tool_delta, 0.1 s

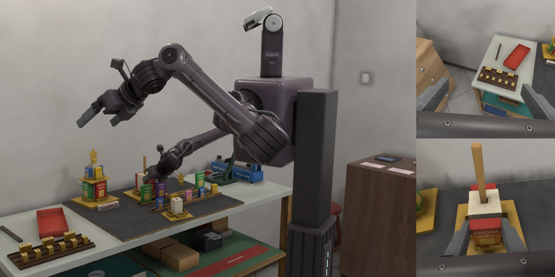R -252 555 1855, -54 56 63, 76 0 65, 44. L -289 185 1142, -71 60 36, 52 11 85, 110. Base. Camera 653, 0 19 98, 100 -1 0

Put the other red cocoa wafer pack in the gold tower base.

R500500500500500500515 L500500500500500500500 B500500500
